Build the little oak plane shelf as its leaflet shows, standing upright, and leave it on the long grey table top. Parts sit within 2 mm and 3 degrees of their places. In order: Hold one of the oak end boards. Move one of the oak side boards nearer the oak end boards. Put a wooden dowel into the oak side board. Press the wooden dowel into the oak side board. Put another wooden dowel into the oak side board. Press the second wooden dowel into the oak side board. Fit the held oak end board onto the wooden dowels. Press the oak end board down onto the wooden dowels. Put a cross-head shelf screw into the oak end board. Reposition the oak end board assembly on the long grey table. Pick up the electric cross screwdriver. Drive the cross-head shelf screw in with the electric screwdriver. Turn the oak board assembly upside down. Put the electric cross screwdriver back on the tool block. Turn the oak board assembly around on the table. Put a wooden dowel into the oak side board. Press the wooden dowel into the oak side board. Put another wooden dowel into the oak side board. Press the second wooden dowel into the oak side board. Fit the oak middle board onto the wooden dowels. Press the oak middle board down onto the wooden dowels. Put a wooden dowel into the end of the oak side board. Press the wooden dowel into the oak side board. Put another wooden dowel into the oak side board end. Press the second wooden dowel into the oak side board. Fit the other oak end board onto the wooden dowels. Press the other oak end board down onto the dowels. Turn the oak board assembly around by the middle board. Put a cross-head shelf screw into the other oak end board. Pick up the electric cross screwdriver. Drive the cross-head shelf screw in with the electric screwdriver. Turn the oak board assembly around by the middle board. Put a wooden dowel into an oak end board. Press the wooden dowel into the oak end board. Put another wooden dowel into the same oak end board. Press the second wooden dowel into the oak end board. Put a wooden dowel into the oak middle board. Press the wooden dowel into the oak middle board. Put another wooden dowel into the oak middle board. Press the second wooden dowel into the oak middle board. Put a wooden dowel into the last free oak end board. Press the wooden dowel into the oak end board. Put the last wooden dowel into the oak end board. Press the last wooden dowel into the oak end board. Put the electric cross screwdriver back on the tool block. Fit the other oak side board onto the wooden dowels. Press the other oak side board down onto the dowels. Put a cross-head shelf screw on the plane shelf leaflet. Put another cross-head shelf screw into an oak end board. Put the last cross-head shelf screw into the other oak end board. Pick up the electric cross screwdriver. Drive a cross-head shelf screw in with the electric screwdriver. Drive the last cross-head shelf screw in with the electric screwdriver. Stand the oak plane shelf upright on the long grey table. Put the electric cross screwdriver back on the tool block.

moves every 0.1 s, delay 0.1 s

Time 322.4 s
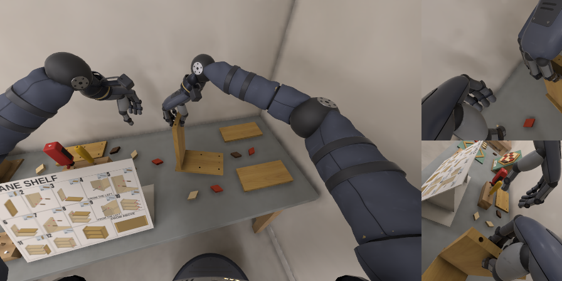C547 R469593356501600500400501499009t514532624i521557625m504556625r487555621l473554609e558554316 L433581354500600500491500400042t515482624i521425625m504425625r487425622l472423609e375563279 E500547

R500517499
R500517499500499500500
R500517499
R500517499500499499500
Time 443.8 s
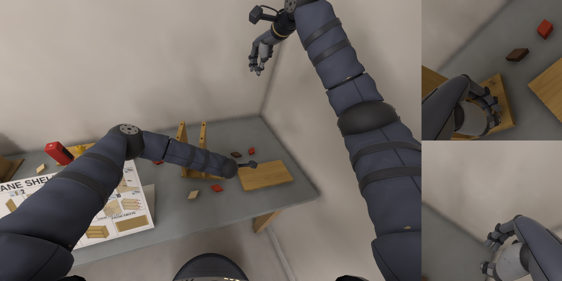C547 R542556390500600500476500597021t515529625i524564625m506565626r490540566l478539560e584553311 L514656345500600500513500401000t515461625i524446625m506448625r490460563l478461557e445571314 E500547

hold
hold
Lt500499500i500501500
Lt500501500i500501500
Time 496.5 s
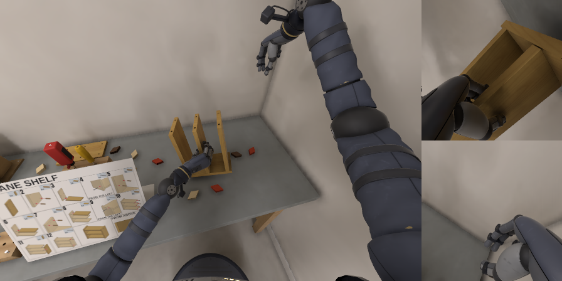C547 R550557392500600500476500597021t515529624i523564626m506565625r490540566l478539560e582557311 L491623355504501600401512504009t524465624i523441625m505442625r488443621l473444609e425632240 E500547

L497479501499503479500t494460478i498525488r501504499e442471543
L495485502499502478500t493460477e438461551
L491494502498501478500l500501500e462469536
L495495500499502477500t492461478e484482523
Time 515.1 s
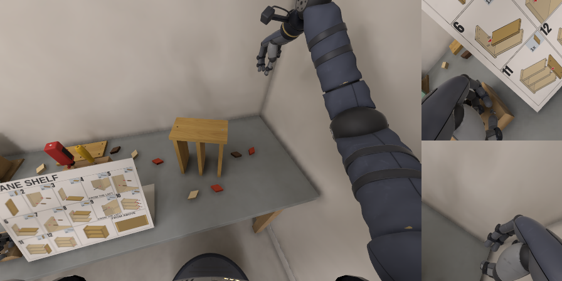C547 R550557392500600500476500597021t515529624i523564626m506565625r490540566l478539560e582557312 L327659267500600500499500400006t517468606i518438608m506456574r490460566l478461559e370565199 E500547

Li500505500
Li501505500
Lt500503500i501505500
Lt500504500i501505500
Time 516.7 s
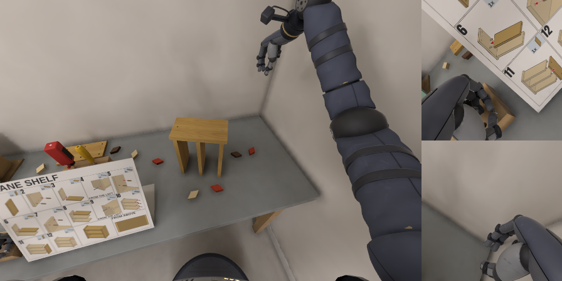C547 R550557392500600500476500597021t515529624i523564626m506565625r490540566l478539560e582557312 L327657267500600500499500400000t518466606i519445608m506456573r490460564l478461559e370564198 E500547

L501489500
L501492500
hold
Li500501500
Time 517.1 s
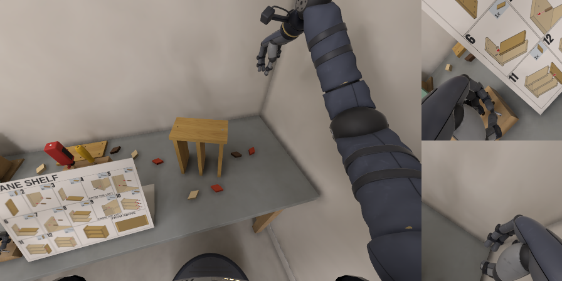C547 R550557392500600500476500597021t515529624i523564626m506565625r490540566l478539560e582557312 L327653267500600500499500400000t518465606i519445608m506456573r490460564l478461559e370561197 E500547

L500500500
L500499500
L500492500
L500483501
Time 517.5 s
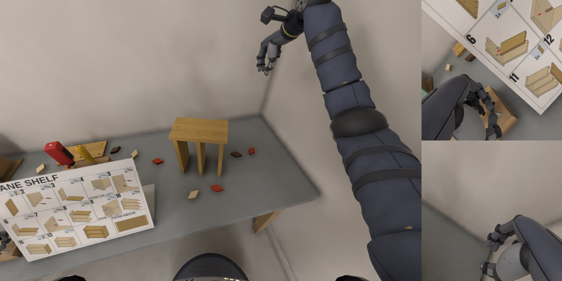C547 R550557392500600500476500597021t515529624i523564626m506565625r490540566l478539560e582557312 L327653267500600500499500400000t518465606i519445608m506456572r490460564l478461559e370561197 E500547

L499476509500503500500
L498471520500506500500
L496467529500509500500
L495463534499511500500
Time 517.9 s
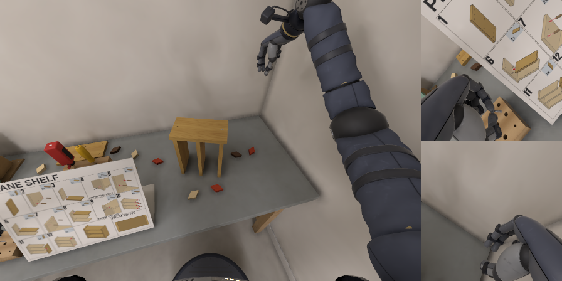C547 R550557392500600500476500597021t515529624i523564626m506565625r490540566l478539560e582557312 L326641273500600500493500400000t518465606i519446608m506456572r490460564l478461559e369556198 E500547

L495461536500512500500
L495461536500512500500t500498500i500501500m500500502r500500502l501500501
L495460536500512500500t499495500i500503500
L495460536500512500500
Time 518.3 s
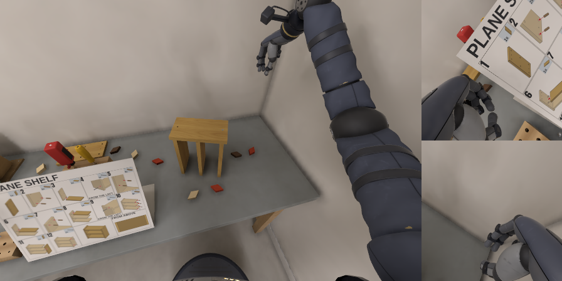C547 R550557392500600500476500597021t515529624i523564626m506565625r490540566l478539560e582557312 L324624289499600500475500403000t518464606i519446608m506457573r490460565l479461559e365553208 E500547

L495460536500511500500t500496500
L495461536500511500500t500496500
L496462535500511500500t500500499r500500499
L498476522499507500500t500500499i500502499m500500499l500500499
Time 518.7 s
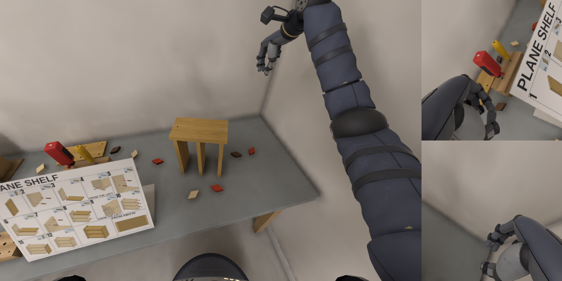C547 R550557392500600500476500597021t515529624i523564626m506565625r490540566l478539560e582557312 L322606305500600500459500409000t517460607i519448608m506457574r490460566l479461559e361552224 E500547

L500492507
Lm500500499r500500499
Lm500500499
L500502495
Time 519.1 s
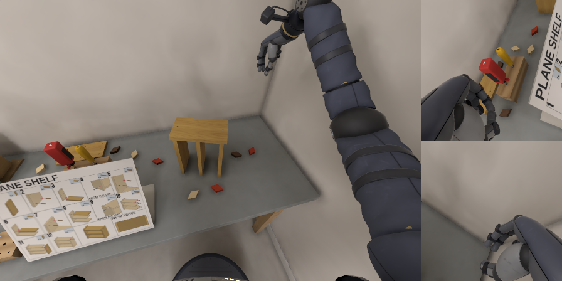C547 R550557392500600500476500597021t515529624i523564626m506565625r490540566l478539560e582557312 L321602308500600499455499411000t517461606i519448608m506457573r490460565l479461559e361552232 E500547

L502511484t501502500i500498500m500499500
L503520472t500506501i499492500m500500501r500500501l500500501
L503524462t500507501i499490500m500500502
L503527457t500506500i499492500
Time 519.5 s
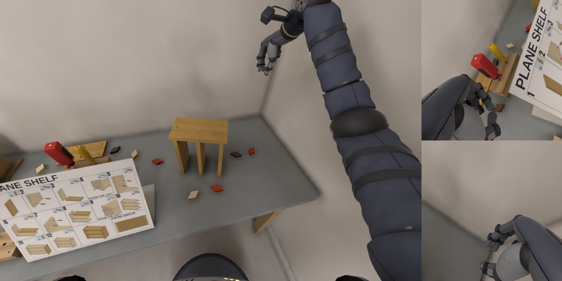C547 R550557392500600500476501597021t515529624i523564626m506565625r490540566l478539560e582557311 L322608300499600499455499411000t517464607i519444608m506456573r490460565l479461559e361552225 E500547

L503528456
L503527459
L503523465
L503517473
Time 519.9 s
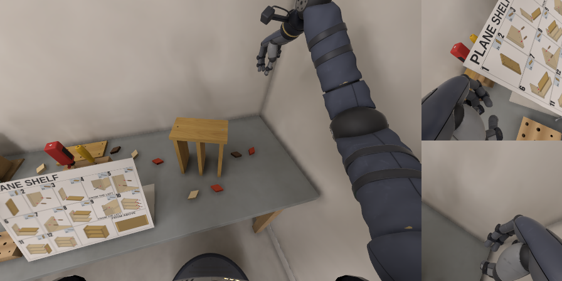C547 R550557392500600500476500597021t515529624i523564626m506565625r490540566l478539560e582557312 L323620281499600499455499411006t518469606i518438608m506457574r490460566l479461559e364552211 E500547

L502509486
hold
hold
hold
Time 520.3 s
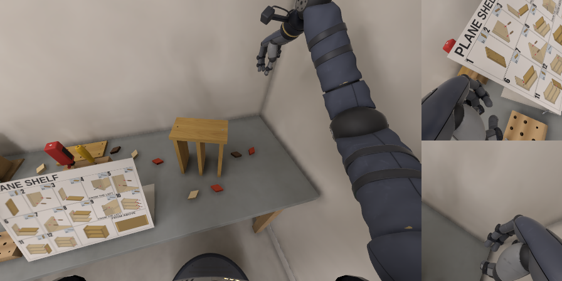C547 R550557392500600500476500597021t515529624i523564626m506565625r490540566l478539560e582557312 L324624276499600500455499411006t518469606i518438608m506457574r490460566l479461559e366553206 E500547

hold
hold
R500502499 L500499499e500503499
R500505500 Le500506499
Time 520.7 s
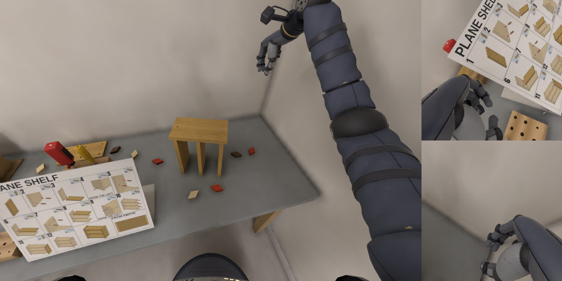C547 R550557392500600500476500597021t515529624i523564626m506565625r490540566l478539560e582557312 L324624276500600499455499411006t518469606i518438608m506457574r490460566l479461559e365553206 E500547

R501507500e500507500 Le501508498
R500509500e500509500 Le501508498
R500513500e500513500 Le500510498
R501515500e500515500 L500499500e501512498
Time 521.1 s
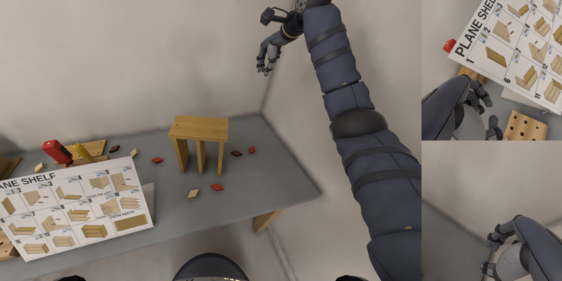C547 R550557392500600500476500597021t515529624i523564626m506565625r490540566l478539560e582557312 L324620276500600500455499411006t518469606i518438608m506457574r490460566l479461559e366552205 E500547

R501516500e500516500 Le501512498
R500518500e500517500 Le501512499
R500520500e501518500 Le501513498
R500520500e501519500 Le501515498
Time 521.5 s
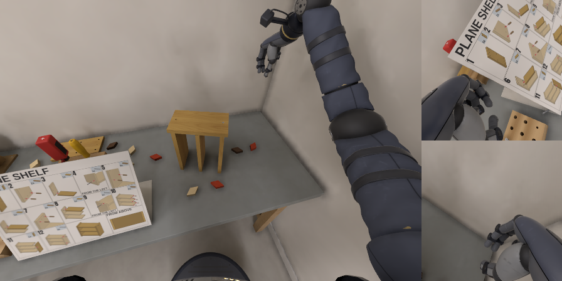C547 R550558392500600500476500597021t515529624i523564626m506565625r490540566l478539560e582557312 L324613276499600500455499411006t518469606i518438608m506457574r490460566l479461559e366551204 E500547

R500520500e500521500 Le501517498
R500520500e499521500 Le501518499
R500520500e499521500 Le500518500
R500520500e500521500 Le500517500
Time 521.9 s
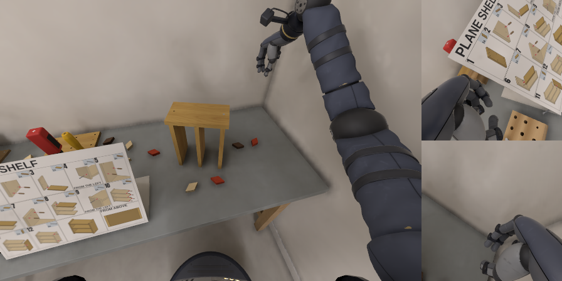C547 R550558392500600500476500597021t515529624i523564626m506565625r490540566l478539560e583557312 L324603276499600499455499411006t518469606i518438608m506457574r490460566l479461559e367548203 E500547

R500519500e500520500 L500500500e500518500
R501518500e500519500 Le500518501
R500516499e500517500 Le499516501
R500514499e500515500 L500500500e500512501
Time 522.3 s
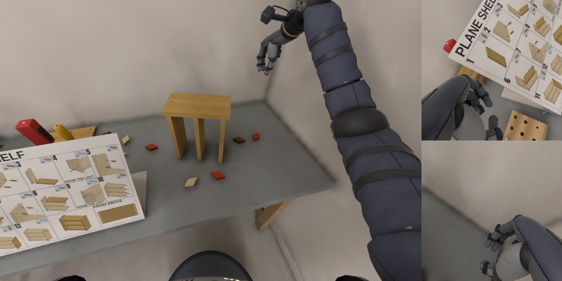C547 R550557392500600500476500597021t515529624i523564626m506565625r490540566l478539560e582556312 L324594276499600499455499411006t518469606i518438608m506457574r490460566l479461559e367546203 E500547

R500512500e500512500 Le499508502
R501510500e500510500 Le500508501
R500506500e500506500
R500504500e501504499 L500501500
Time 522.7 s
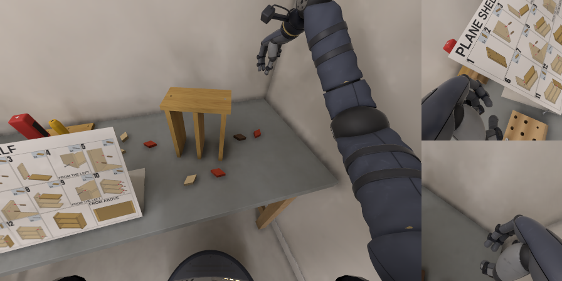C547 R550556392500600500476500597021t515529624i523564626m506565625r490540566l478539560e582556312 L324589276499600499455499411006t518469606i518438608m506457574r490460566l479461559e367546203 E500547

Re499502500
hold
R500501500
hold
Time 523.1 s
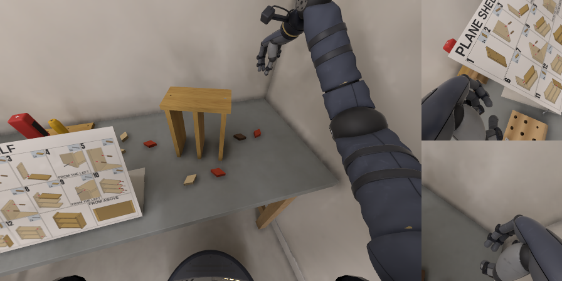C547 R550557392500600500476500597021t515529624i523564626m506565625r490540566l478539560e582557312 L324589276500600499455499411006t518469606i518438608m506457574r490460566l479461559e367546204 E500547

hold
L500504499500494498500t499506501i499494500
L500509498500488496500t499513501i498486500
L500512497500485495500t498515502i498484501
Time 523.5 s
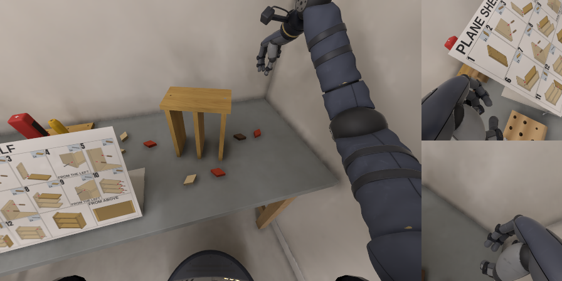C547 R550557392500600500476500597021t515529624i523564626m506565625r490540566l478539560e582557312 L324590276502600499461500408012t517472607i517434608m506457574r490460566l479461559e367546203 E500547

L499512497499484494500t499511501
L499512497499484494500
L500512497500483495500
L500512498500483495500
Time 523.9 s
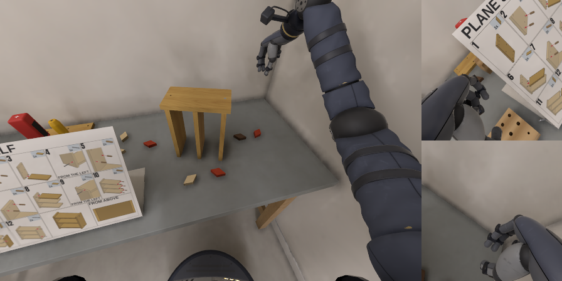C547 R550557392500600500476500597021t515529624i523564626m506565625r490540566l478539560e582557312 L324596275511599500484501401032t516485608i516421609m506457574r490460566l479461559e369546199 E500547

L500512497499484495500
L500513497499484494500
L500514498500484495500
L504518499500487496500
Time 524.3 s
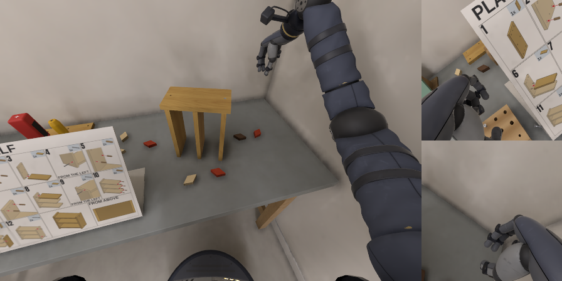C547 R550557392500600500476500597021t515529624i523564626m506565625r490540566l478539560e582557312 L324601274519598503510501400032t516486608i516421609m506457574r490460566l479461559e371545195 E500547

L509522500500490497500
L511523502500494498500
L512522503
L512521503
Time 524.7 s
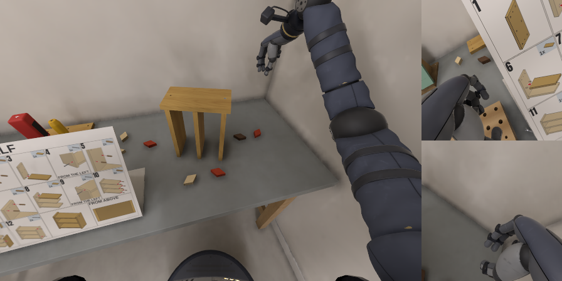C547 R550557392500600500476500597021t515529624i523564626m506565625r490540566l478539560e582557312 L328611274523597505522500403032t516486608i516421609m506457574r490460566l479461559e372546192 E500547

L511519502
L507512501
hold
hold
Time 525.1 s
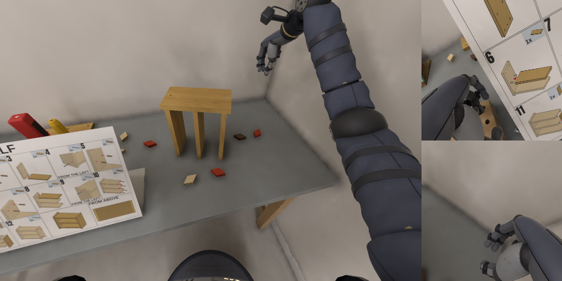C547 R550557392500600500476500597021t515529624i523564626m506565625r490540566l478539560e582557312 L332617275522597505522500402032t516486608i516421609m506457574r490460566l479461559e373547192 E500547

hold
L499499500500500501500t499505508i499492512
Lt499511515i499487517
L499500500500500501500t497522513i500482512
Lt502521506i501487503
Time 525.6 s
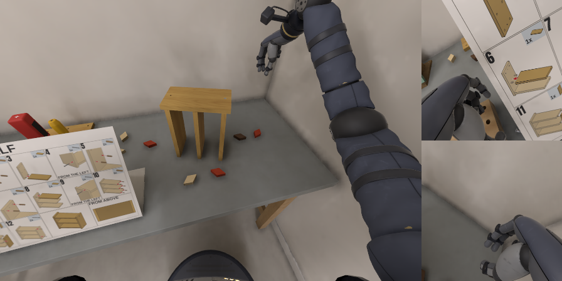C547 R550557392500600500476500597021t515529624i523564626m506565625r490540566l478539560e582557312 L331617275521598505522500402047t515494620i514408624m506457574r490460566l479461559e373547192 E500547

L499500499499500501500t502513501i501489499
Lt500506500
L499500500500500501500
L499500500500500501500t499501500
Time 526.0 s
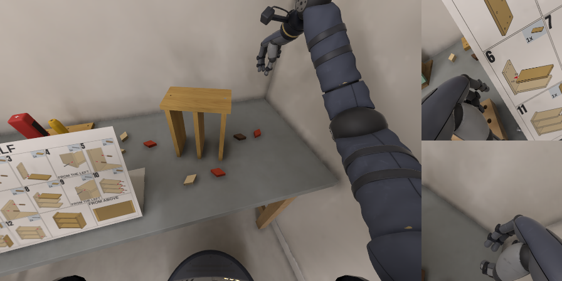C547 R550557392500600500476500597021t515529624i523564626m506565625r490540566l478539560e582557312 L331617275520598504522500402071t515512623i515394624m506457574r490460566l479461559e373547192 E500547

L499500500500500501500
L499500500500500501500
L499500499500500502500
hold
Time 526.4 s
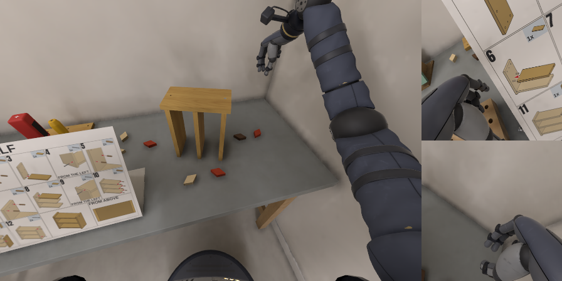C547 R550557392500600500476500597021t515529624i523564626m506565625r490540566l478539560e582557312 L330617275518598504522500402072t515513623i516394624m506457574r490460566l479461559e373547192 E500547

L500499499499500501500
L499500500499500501500
L499500500500500501500
L499500500500500501500
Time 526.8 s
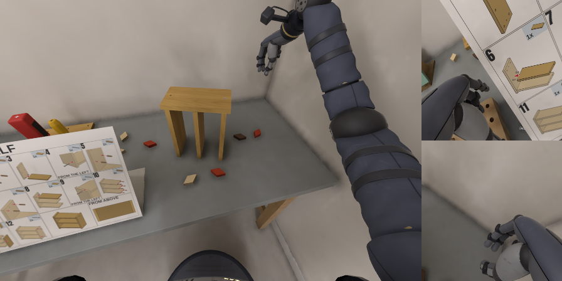C547 R550557392500600500476500597021t515529624i523564626m506565625r490540566l478539560e582557312 L330617275516599503522500403072t515513623i516394624m506457574r490460566l479461559e373546192 E500547

L499500500500500501500
L499500500500500501500
L499499499500500501500
L499499499500500501500
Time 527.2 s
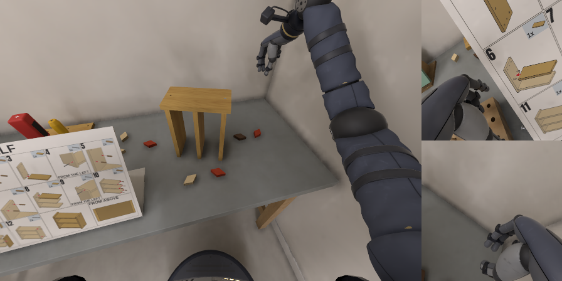C547 R550557392500600500476500597021t515529624i523564626m506565625r490540566l478539560e582557312 L329617275515599503522500403072t515513623i516394624m506457574r490460566l479461559e373546191 E500547

L499500500500500501500
L499500500499500501500
L499500500499500501500
L500500500500500501500
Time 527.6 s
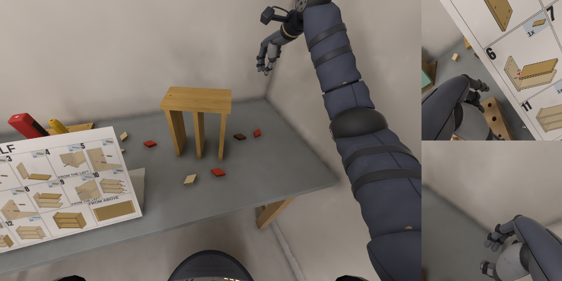C547 R550557392500600500476500597021t515529624i523564626m506565625r490540566l478539560e582557312 L329617275514599503522500403072t515513623i516394624m506457574r490460566l479461559e373546192 E500547

L500500499500500501500
L499500499500500502500
L498499500
hold
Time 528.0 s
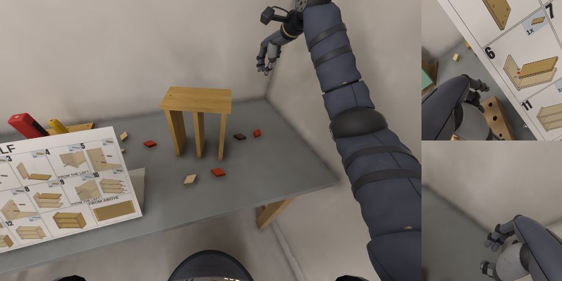C547 R550557392500600500476500597021t515529624i523564626m506565625r490540566l478539560e582557312 L328617275511599503522500402072t515513623i516394624m506457574r490460566l479461559e373545191 E500547

L499500499499500501500
hold
L499500500500500501500
L499500500500500501500
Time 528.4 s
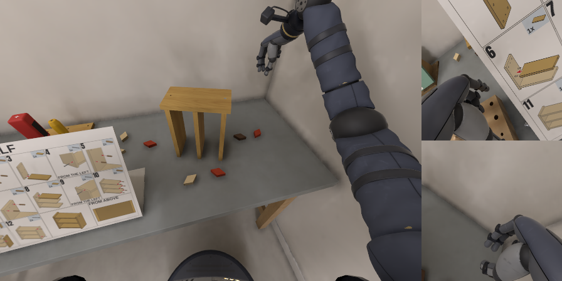C547 R550557392500600500476500597021t515529624i523564626m506565625r490540566l478539560e582557312 L328617274510599502522500403072t515513623i516394624m506457574r490460566l479461559e373545191 E500547

L499500500500500501500
L499499500500500501500
L499499499500500501500
L499500499500500501500
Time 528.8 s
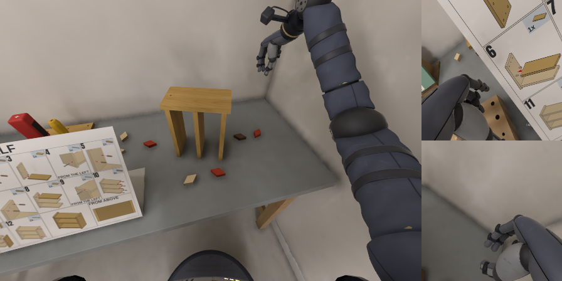C547 R550557392500600500476500597021t515529624i523564626m506565625r490540566l478539560e582557312 L327617274509600502522500402072t515513623i516394624m506457574r490460566l479461559e373545191 E500547

L499500500500500502500
hold
hold
L499500499499500501500
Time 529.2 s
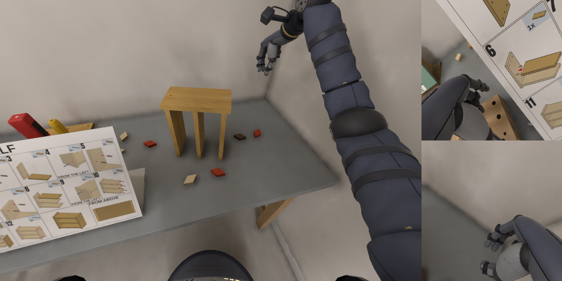C547 R550557392500600500476500597021t515529624i523564626m506565625r490540566l478539560e582557312 L327617274507600502522500402072t515513623i516394624m506457574r490460566l479461559e373544191 E500547

hold
L499500500500500501500
L499500500500500501500
L499500499500500501500
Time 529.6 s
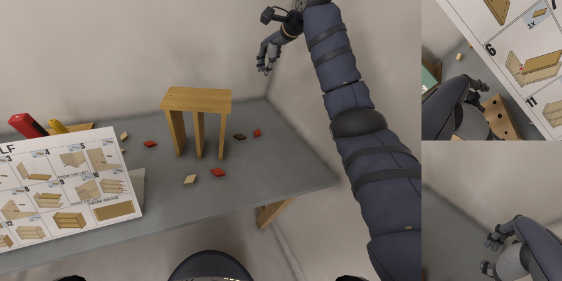C547 R550557392500600500476500597021t515529624i523564626m506565625r490540566l478539560e582557312 L326617274505600501522500402072t515513623i516394624m506457574r490460566l479461559e373544191 E500547

L499500500500500501500
L499500500500500501500
L499500500499500501500
L499499499499500501500
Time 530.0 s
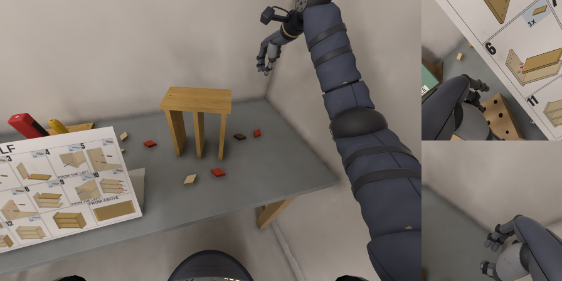C547 R550557392500600500476500597021t515529624i523564626m506565625r490540566l478539560e582557312 L325617274504600501522500402072t515513623i516394624m506457574r490460566l479461559e373544191 E500547

L500499500500500501500
L500500499500500502500
L499500499
L499500500500500501500
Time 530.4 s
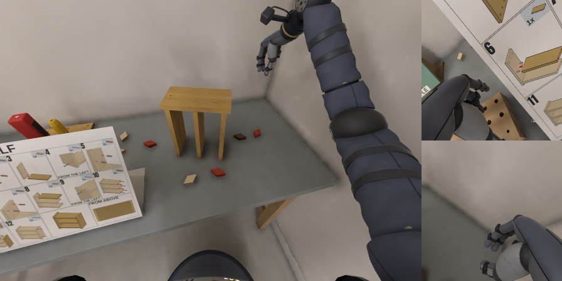C547 R550557392500600500476500597021t515529624i523564626m506565625r490540566l478539560e582557312 L325617274502600500522500402072t515513623i516394624m506457574r490460566l479461559e373543191 E500547

L499500500500500501500
L499500500
hold
hold
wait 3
